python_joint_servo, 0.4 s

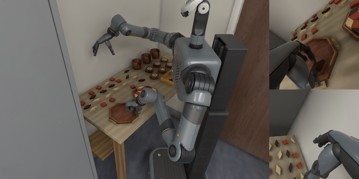R joints 37 73 -16 128 63 -89 51, 550 -256 329, 0 0 -100, 100 0 0, 96, tips 17 -13 122, 29 106 123, 6 107 125, -18 107 121. L joints 12 37 -68 132 -4 -74 50, 359 -14 36, 1 -1 -100, -86 51 -2, 9, tips 17 -28 108, 25 -62 109, 6 -45 64, -13 -42 57. Torso joints 686. Base. Camera 331 872 868, 2 -80 -59, -100 -1 -1
right.servo_j([0.638, 1.271, -0.288, 2.226, 1.094, -1.555, 0.885])
right.gripper.move(0.096)
right.move_thumb(0.017, -0.013, 0.122)
right.move_index(0.029, 0.106, 0.123)
right.move_middle(0.006, 0.107, 0.125)
right.move_ring(-0.018, 0.107, 0.121)
left.servo_j([0.215, 0.648, -1.187, 2.299, -0.068, -1.291, 0.879])
left.gripper.move(0.009)
left.move_thumb(0.017, -0.028, 0.108)
left.move_index(0.025, -0.062, 0.109)
left.move_middle(0.006, -0.045, 0.064)
left.move_ring(-0.013, -0.042, 0.057)
torso.move(0.686)
base.move(0.000, 0.000, 0.000)

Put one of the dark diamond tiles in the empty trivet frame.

left.servo_j([0.209, 0.637, -1.193, 2.287, -0.080, -1.300, 0.891])
left.gripper.move(0.000)
left.move_thumb(0.018, -0.035, 0.105)
left.move_index(0.025, -0.054, 0.106)
left.move_ring(-0.013, -0.041, 0.058)
